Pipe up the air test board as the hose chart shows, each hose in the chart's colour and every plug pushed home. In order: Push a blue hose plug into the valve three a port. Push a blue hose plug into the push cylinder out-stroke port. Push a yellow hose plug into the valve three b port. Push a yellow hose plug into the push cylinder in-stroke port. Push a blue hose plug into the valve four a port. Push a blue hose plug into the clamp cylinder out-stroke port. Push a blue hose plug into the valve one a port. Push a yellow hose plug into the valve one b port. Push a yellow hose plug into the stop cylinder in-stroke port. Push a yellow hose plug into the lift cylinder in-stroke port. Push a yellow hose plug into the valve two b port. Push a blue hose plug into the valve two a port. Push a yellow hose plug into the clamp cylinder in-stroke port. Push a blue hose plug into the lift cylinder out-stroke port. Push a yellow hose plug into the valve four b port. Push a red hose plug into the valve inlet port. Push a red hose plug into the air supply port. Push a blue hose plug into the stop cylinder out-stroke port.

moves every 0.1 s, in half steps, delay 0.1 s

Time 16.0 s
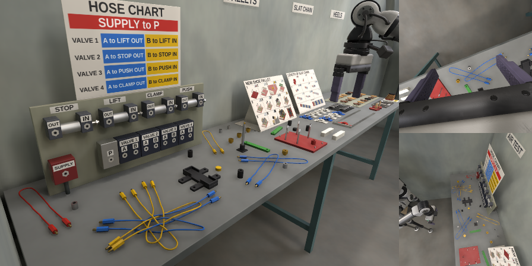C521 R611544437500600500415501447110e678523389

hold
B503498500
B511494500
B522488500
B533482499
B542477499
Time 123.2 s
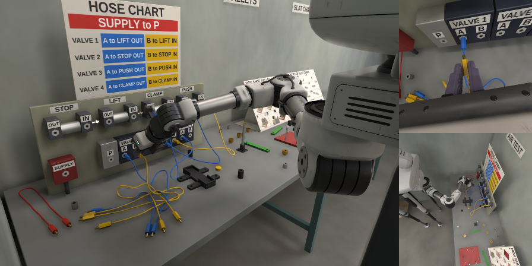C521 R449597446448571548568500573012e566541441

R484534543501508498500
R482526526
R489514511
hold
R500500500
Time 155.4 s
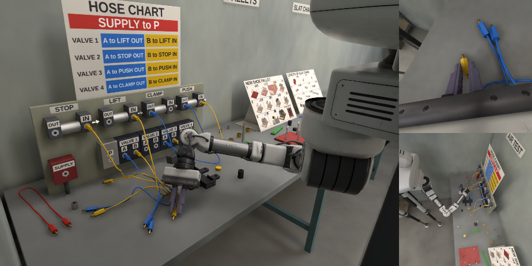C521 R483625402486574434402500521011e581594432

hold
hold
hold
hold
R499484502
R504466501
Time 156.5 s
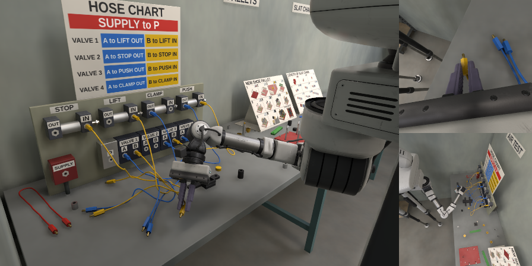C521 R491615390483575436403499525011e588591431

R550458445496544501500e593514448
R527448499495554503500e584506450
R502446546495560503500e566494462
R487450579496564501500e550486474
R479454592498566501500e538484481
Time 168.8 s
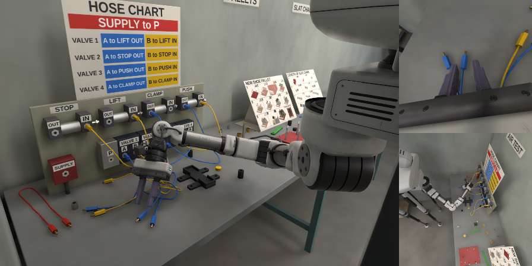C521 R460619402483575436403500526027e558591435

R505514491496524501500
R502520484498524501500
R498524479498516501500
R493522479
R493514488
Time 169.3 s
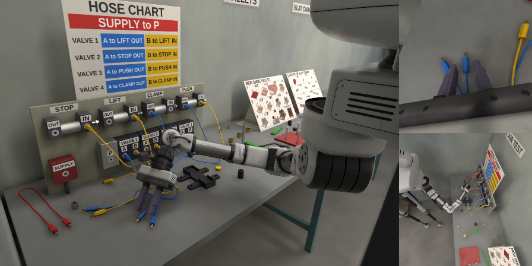C521 R460624399471573438409500542030e566596432

hold
hold
R500500500500500500470
hold
hold
hold
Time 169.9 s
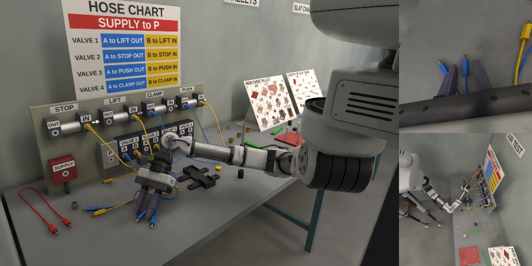C521 R459625398471573438409500542028e565598432

hold
hold
hold
hold
R501484502
R502470501
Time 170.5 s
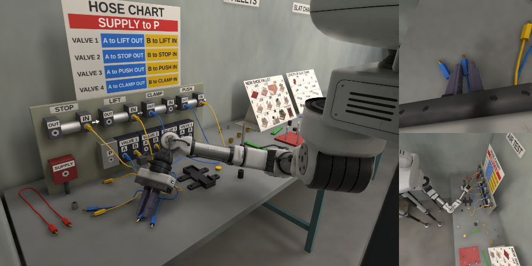C521 R460625398471573438409500542012e565598432

R492462477
R481464449500502500500
R482472429500514500500
R494478432499528502500e515516492
R522468473499544504500e561518488
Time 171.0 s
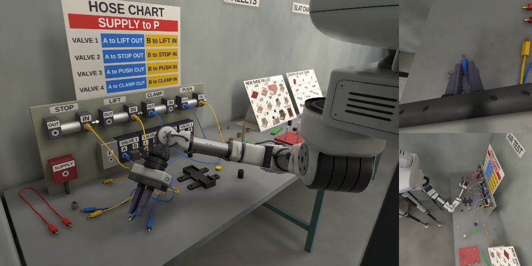C521 R457617387467573440412500548012e563595433

R546454521500556506500e599510485
R556452553500562506500e613504479
R549458563501562504500e600502475
R537466568501562502500e579500476
R531472569501562502500
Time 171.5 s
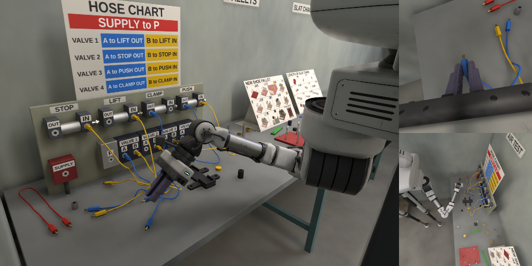C521 R468606396438571466448495585012e585597429

R524474571503562503500
R520478572503562503500
R516480573505562504500
R513482574505562504500
R511484575505564504500
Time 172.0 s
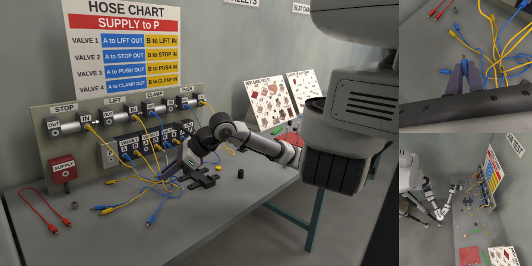C521 R474599415428569508502491600012e596597424

R508486579504564501500
R500488585504564501500e453500520
R491492595506562502500e442498524
R472498604506556502500
R454504608504548501500
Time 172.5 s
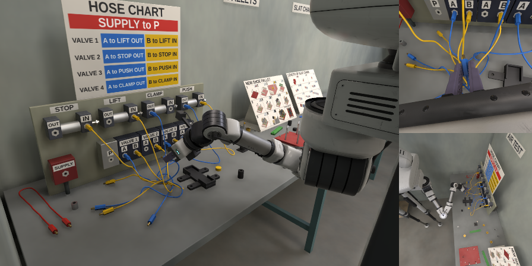C521 R474596437442566548556489582012e588597427

R441512602504536501500
R438520591502524499500
R443528572502514499500
R452534553
R465534536
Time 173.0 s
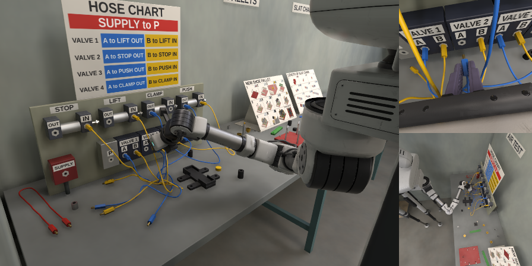C521 R460601461456565562575488565012e571594433

R477526525500500500500
R488516513
hold
hold
hold
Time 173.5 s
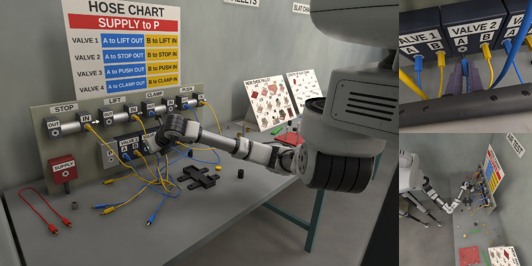C521 R456605465456565562575488565012e567595433

R494500507
R489502511
R489502511
R491500510
R491498510
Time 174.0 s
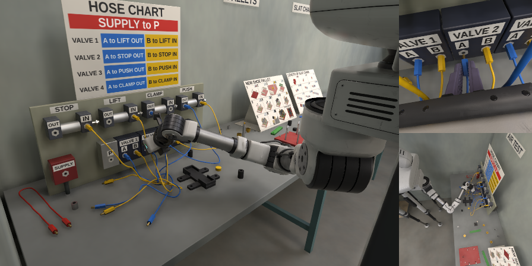C521 R454605467456565562575488565012e566595433

R491500510
R489502511502498501500
R485502517503498503500
R483504518
R482504520503500505500
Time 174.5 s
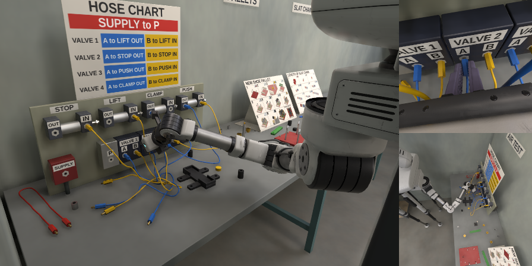C521 R453605469456565562574488566012e564594434

R483504518
R488504515503498503500
R494500507502498501500
R501498498498500499500
R503498497
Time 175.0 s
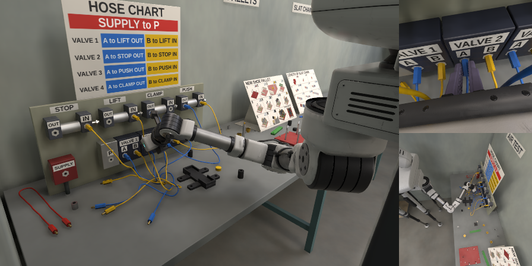C521 R452606470456565562574487566012e564594434

R501498496500500500500
hold
hold
hold
hold
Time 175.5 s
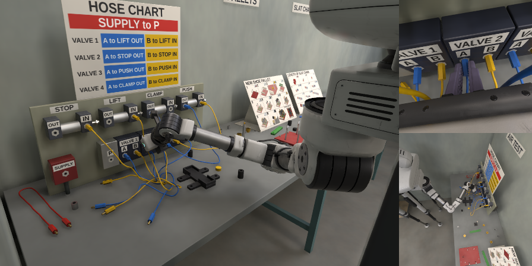C521 R452606470456565562575488565012e564594434

hold
hold
hold
hold
R503498497500500500515
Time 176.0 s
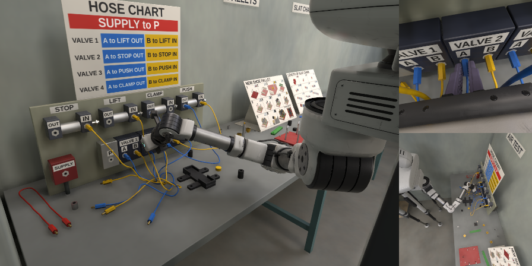C521 R452606470456565562575488565012e564594434

hold
hold
hold
R500500500
hold
hold
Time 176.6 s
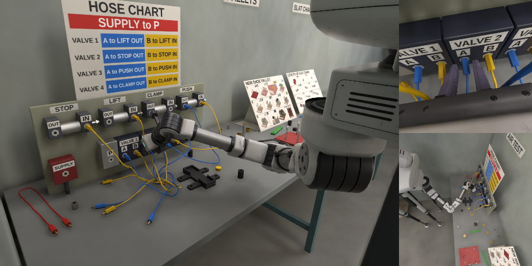C521 R452605469456565562575488565027e564594434

hold
R507490489
R516478478
R529458462
R537444448
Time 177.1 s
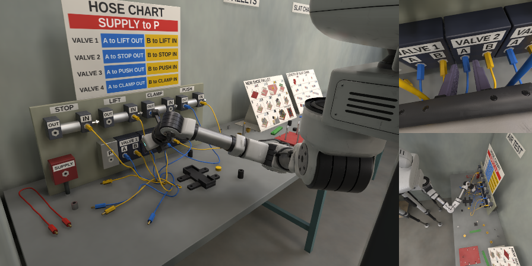C521 R454603467456565562575488565027e565594434

R541438434
R539440426498500499517e516456519
R533450409498498501500e519418530
R524462395498496501500e512402532
R505484383497494503500e485410525
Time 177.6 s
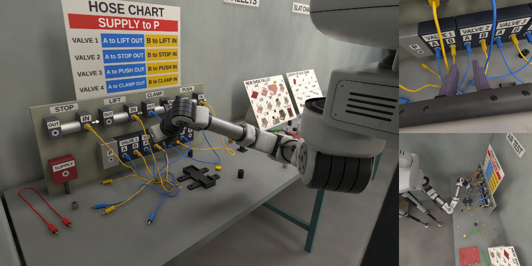C521 R463588449455565562574489566027e569584438

R481504381497494503500e451420520
R449522391496494505500e420436513
R424536407496494505500e396454503
R407550429496494507500e398492493
R402560455496492507500e413516485
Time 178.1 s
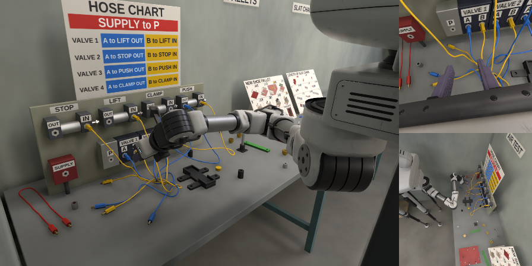C521 R454590421449563558571493570044e555565442

R411570501496492505500e454532487
R423574546496494505500
R445568574498496506500
R463560583499496504500
R477542568
